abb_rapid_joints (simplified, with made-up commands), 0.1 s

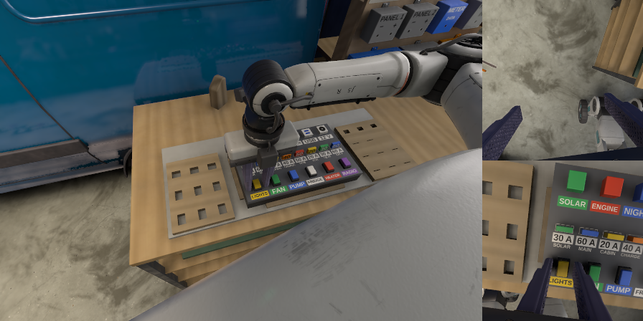R joints 75 52 -83 127 -101 91 -94, 351 -191 62, 0 0 -100, -21 -98 0, 32. L joints 121 79 -92 111 -73 114 -133, 349 400 276, 0 0 -100, 20 -98 0, 128. Torso joints 286. Base. Head -28 53. Camera 135 -34 505, 53 -28 -80, -47 -88 0
T_ROB_R: MoveAbsJ [74.7,52.0,-83.4,126.8,-100.9,91.4,-93.6], v10, fine, tool0;
T_ROB_R: g_MoveTo 32.0;
T_ROB_L: MoveAbsJ [120.9,79.3,-92.4,111.2,-73.4,113.8,-132.9], v10, fine, tool0;
T_ROB_L: g_MoveTo 128.0;
Set_torso [286.3];
Set_base [0.0,0.0,0.0];
Set_head [-27.9,53.5];

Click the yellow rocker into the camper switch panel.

T_ROB_R: MoveAbsJ [76.2,52.0,-82.2,127.2,-98.7,92.8,-93.4], v60, fine, tool0;
Set_head [-28.0,53.5];
